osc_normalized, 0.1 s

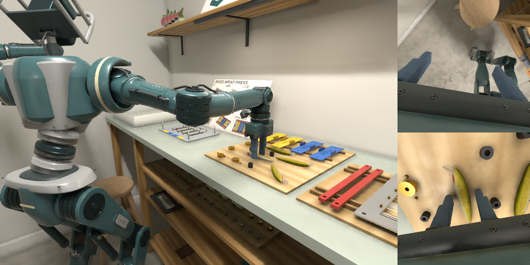R 201 -670 26, 0 0 -100, 86 -51 0, 40. L 365 370 236, 0 0 -100, 0 -100 0, 110. Base. Camera -576 -693 327, 92 29 -28, 29 -96 -3

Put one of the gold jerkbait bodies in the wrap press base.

[0.000, 0.001, -0.003, 0.000, 0.000, 0.000, 0.28, 0.000, 0.000, 0.000, 0.000, 0.000, 0.000, -1.00, 0.000, 0.000, 0.000]
